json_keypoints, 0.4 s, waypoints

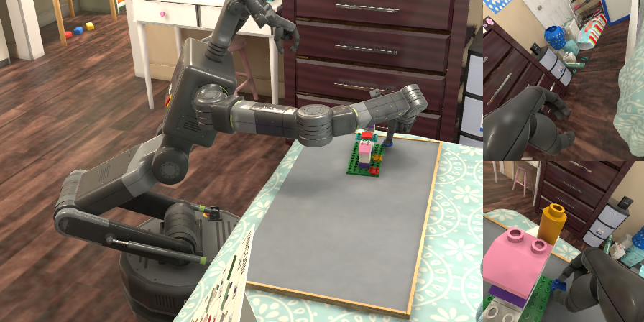R 667 -196 50, -23 11 -97, 37 93 1, 6, tips 15 31 124, 16 60 126, 6 45 66, -10 42 59, -22 41 53. L 415 278 194, 5 1 -100, -96 -26 -5, 28, tips 15 -25 124, 24 -69 125, 6 -69 125, -10 -40 66, -21 -39 59. Base. Camera 135 -1948 1000, 3 87 -49, 100 -7 -5
{"right": {"points": [695.6, -208.6, 166.1, 662.7, -207.9, 49.9, 672.3, -183.7, 50.3], "thumb": [14.8, 31.1, 124.3], "index": [16.0, 59.8, 125.6], "middle": [6.4, 44.6, 65.9], "ring": [-9.6, 42.2, 59.2], "little": [-21.8, 40.7, 53.3]}, "left": {"points": [408.2, 277.4, 314.0, 391.4, 272.1, 192.9, 438.1, 284.7, 195.5], "thumb": [14.7, -25.3, 124.0], "index": [23.5, -68.5, 125.4], "middle": [6.1, -68.8, 125.0], "ring": [-9.8, -39.9, 65.9], "little": [-21.5, -39.4, 59.2]}, "base": [0.0, 0.0, 0.000]}

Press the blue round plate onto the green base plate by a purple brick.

{"right": {"points": [670.7, -193.2, 160.7, 640.7, -195.4, 44.1, 648.2, -176.9, 43.5], "thumb": [15.5, 37.8, 122.6], "index": [16.6, 53.0, 123.5], "middle": [6.4, 43.6, 66.9], "ring": [-9.7, 42.1, 58.8], "little": [-21.5, 41.1, 52.8]}, "left": {"points": [407.8, 277.4, 314.2, 391.2, 272.2, 193.0, 437.5, 284.7, 195.7], "thumb": [14.8, -25.8, 123.9], "index": [23.5, -68.9, 125.4], "middle": [6.0, -68.7, 124.9], "ring": [-9.8, -39.8, 65.9], "little": [-21.4, -39.6, 59.3]}, "base": [-0.1, 0.0, 0.000]}
